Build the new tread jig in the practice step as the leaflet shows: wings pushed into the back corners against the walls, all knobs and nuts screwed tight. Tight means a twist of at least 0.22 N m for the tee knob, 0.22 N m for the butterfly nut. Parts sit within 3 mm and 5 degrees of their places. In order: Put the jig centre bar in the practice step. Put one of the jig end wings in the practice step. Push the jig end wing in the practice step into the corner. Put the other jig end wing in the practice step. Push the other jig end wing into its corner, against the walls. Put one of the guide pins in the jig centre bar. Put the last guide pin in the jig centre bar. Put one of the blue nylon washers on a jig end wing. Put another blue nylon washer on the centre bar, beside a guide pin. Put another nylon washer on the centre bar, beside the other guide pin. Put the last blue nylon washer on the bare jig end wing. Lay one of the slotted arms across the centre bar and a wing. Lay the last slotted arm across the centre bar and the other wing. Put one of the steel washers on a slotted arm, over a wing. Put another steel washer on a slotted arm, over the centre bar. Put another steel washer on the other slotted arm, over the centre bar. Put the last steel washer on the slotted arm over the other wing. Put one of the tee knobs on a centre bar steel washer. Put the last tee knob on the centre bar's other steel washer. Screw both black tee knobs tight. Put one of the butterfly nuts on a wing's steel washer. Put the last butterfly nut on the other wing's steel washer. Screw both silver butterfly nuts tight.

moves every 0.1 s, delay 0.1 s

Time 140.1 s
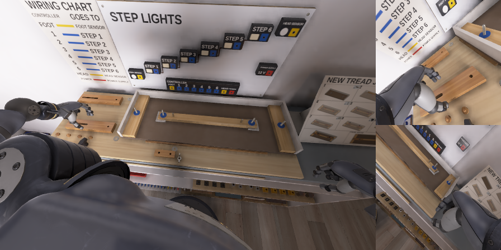C556 R604619279500600500488500599008t515530625i515563626m506543574r490540566l479539559e624549180 L376632347500600500489500401062t515492624i524415626m507415625r490460566l479461560e368564247 E526556

hold
hold
hold
L501505499
L501511499e501506500
L500514500
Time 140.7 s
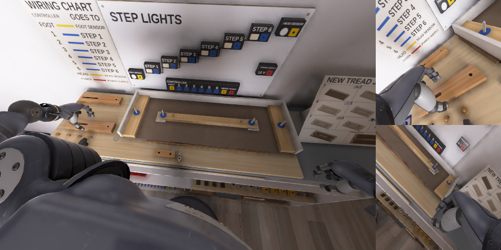C556 R604619279500600500488500599008t515530625i515563626m506543574r490540566l479539559e624549180 L376634347500600500489500401062t515492624i524415626m507415625r490460566l479461560e368564247 E526556

L500514500
L500511500
L500507500t500494500i500504500m500504500
L500504500m500505500
L500502500t500494500i500504500m500505500
